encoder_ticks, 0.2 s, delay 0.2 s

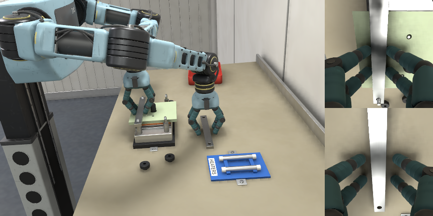R joints 85 18 -110 73 91 -68 55, 520 -80 15, 0 0 -100, 100 1 0, 37, tips 18 -26 131, 19 27 131, -19 26 130, -19 -27 131. L joints 72 11 -90 111 -108 93 100, 309 -41 85, 0 0 -100, 100 1 0, 19, tips 19 17 131, 19 -18 132, -19 -18 131, -19 18 131. Torso joints 778. Base. Camera 459 -1001 530, -7 90 -42, 99 4 -9
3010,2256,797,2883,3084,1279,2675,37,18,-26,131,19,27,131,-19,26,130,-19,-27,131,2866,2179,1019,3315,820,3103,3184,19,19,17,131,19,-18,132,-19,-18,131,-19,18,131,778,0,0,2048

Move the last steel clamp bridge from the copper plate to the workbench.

3009,2254,796,2880,3084,1278,2674,37,18,-27,132,19,27,131,-19,27,131,-19,-27,131,2865,2181,1018,3315,818,3100,3183,1,19,1,123,19,7,119,-19,7,119,-19,-8,118,777,0,0,2048
